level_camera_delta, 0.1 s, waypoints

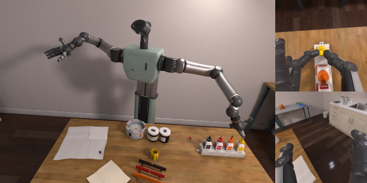R -600 398 1177, -56 34 -75, -81 -3 59, 126, tips 0 -75 145, 23 74 147, 0 74 147, -23 74 147. L 798 813 882, 58 81 -4, -16 7 -98, 6, tips 0 13 144, 23 -85 143, 0 -11 146, -23 -78 145. Base. Camera 1007, 2 49 87, 100 -5 0

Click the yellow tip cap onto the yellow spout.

R500500500 L509505498500501500494t500476487i500500500m500533479r500500500 B500500500
